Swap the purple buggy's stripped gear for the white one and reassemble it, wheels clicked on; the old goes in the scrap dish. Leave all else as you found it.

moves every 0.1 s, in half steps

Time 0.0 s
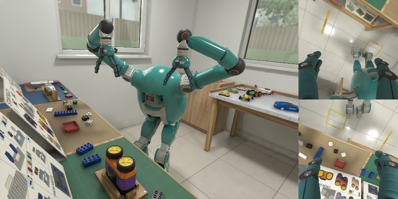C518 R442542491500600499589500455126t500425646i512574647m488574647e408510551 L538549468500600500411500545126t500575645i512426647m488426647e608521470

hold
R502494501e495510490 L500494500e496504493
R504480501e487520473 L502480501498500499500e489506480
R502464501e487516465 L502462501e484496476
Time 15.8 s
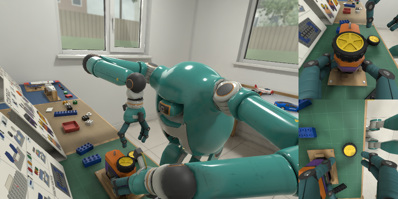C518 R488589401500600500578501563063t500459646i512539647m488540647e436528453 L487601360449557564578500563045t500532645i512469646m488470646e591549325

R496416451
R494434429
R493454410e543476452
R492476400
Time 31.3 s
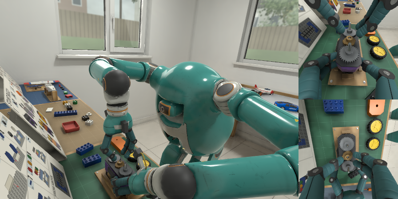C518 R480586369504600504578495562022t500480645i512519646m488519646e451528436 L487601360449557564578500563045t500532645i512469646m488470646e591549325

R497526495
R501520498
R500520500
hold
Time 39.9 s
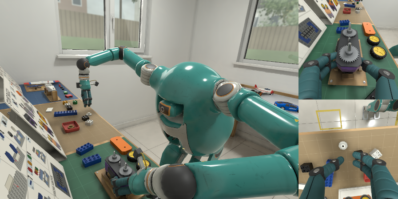C518 R409593501503600496560495421020t500481645i512518647m488518647e454519556 L487601360448557564578500563045t500532645i512469646m488470646e591549325

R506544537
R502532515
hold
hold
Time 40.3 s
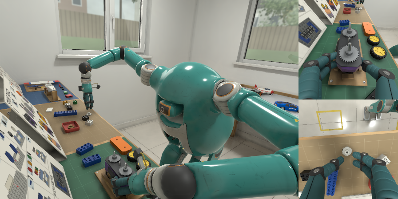C518 R410598504503600496561495421020t500481645i512518647m488518647e456519558 L487601359449557564578500563045t500532645i512469646m488470646e591549325

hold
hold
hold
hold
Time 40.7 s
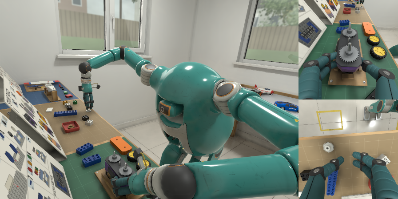C518 R410598504503600496561495421020t500481645i512518647m488518647e456519558 L487601359449557564578500563045t500532645i512469646m488470646e591549325

hold
hold
R489502530t500498500i500502500m500502500
R480502561
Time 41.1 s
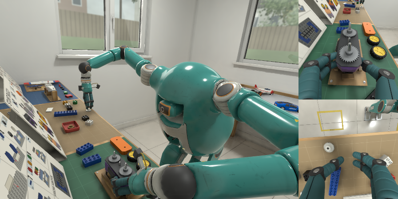C518 R408598508503600496561495421021t500480645i512519647m488519647e457518558 L487601359449557564578500563045t500532645i512469646m488470646e591549325

R476502572
R479500563500502500500
R487500536
R496500513500500500500
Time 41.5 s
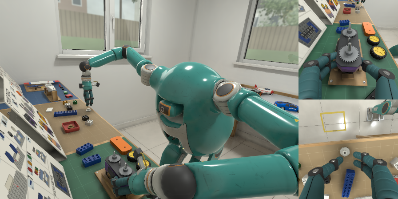C518 R405598519503600496560495420024t500479645i512520647m488520647e461517561 L487601359449557564578500563045t500532645i512469646m488470646e591549325

hold
hold
R496512505500494500500
R495524511500488500500
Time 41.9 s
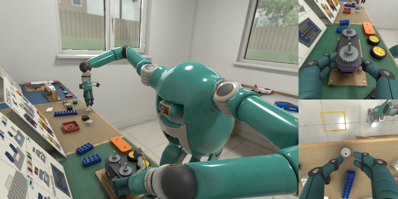C518 R405600520503600496563494422024t500479645i512520647m488520647e461517561 L487601359449557564578500563045t500532645i512469646m488470646e591549325

R497528512502488501500
R498526508502492501500
R499524504
R499522502
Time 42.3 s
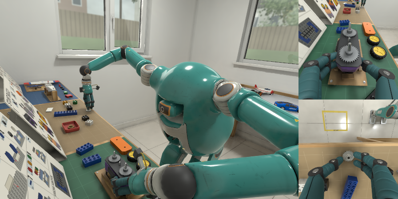C518 R404606522504600497566495425024t500479645i512520647m488520647e459518560 L487601359449557564578500563045t500532645i512469646m488470646e591549325

R498520499
R498520499
hold
R500504500
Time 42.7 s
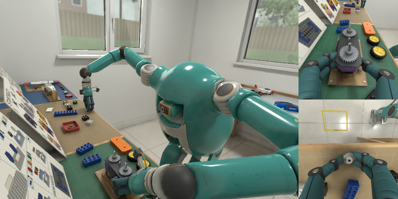C518 R404609522504600496566495425024t500479645i512520647m488520647e458518559 L487601359449557564578500563045t500532645i512469646m488470646e591549325

hold
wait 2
Rt500504500i500495500m500496500
Rt500505500i500494500m500495500
Rm500495500
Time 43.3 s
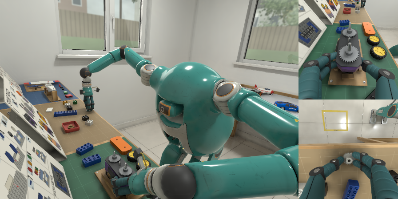C518 R404609522503600496566495425019t500481646i512517647m488519647e458518559 L487601359449557564578500563045t500532645i512469646m488470646e591549325

Rt500501500m500499500
Rt500506498i500496498m500495498
hold
Rt500507497i500495498m500494498
Rt500506498
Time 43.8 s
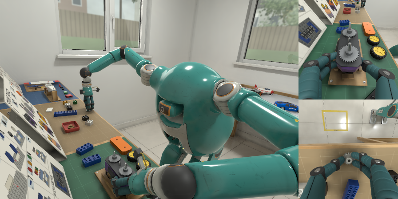C518 R404609522503600496566495425015t500483645i512515646m488517646e458518559 L487601359449557564578500563045t500532645i512469646m488470646e591549325

Rt500506498m500494499
Rt500505499i500495499
hold
Rt500505498i500494498m500493497
R500502500
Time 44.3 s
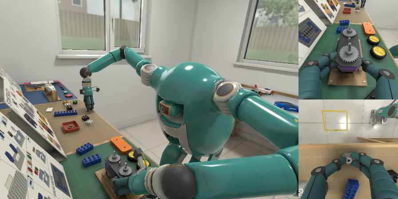C518 R404608522503600496566495425011t500486644i512514647m488516647e458518559 L487601359449557564578500563045t500532645i512469646m488470646e591549325

R498498499t500507497i500493497m500492497
R498490499
R499478498t500508497i500493497m500491497e510504509
R501454498
